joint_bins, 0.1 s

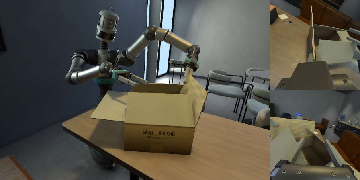R joints 69 -6 -63 78 -153 36 25, 527 291 235, 59 79 -14, 81 -58 11, 75. L joints 142 29 116 76 78 81 92, 417 525 222, 74 -28 -61, -6 -93 35, 4. Torso joints 80. Camera 1171 307 432, -94 -5 -34, -7 100 3

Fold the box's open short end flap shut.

129 125 127 115 132 118 123 255 128 128 128 128 128 128 128 0 128
